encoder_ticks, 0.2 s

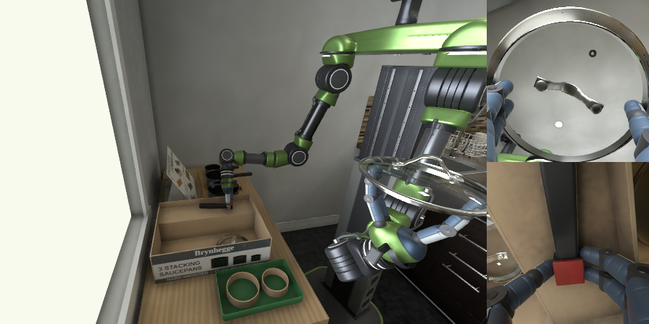R joints 22 13 81 40 -93 99, 532 -326 128, -7 3 -100, -45 -89 0, 24, tips 0 -20 144, 12 21 146, -12 21 146. L joints 10 10 87 -140 -84 85, 514 369 590, 0 0 100, -17 99 0, 122, tips 0 72 147, 12 -67 149, -12 -68 149. Torso joints 782. Base. Camera 923 515 768, -44 -80 -40, -88 47 3
2300,2197,2966,2506,989,3169,24,0,-20,144,12,21,146,-12,21,146,2162,2167,3036,459,1088,3020,122,0,72,147,12,-67,149,-12,-68,149,782,0,0,2048

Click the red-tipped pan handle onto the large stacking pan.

2301,2197,2966,2506,989,3169,9,0,6,132,12,0,137,-12,-1,137,2162,2167,3039,459,1090,3019,126,0,98,131,12,-90,138,-12,-90,138,782,0,0,2048
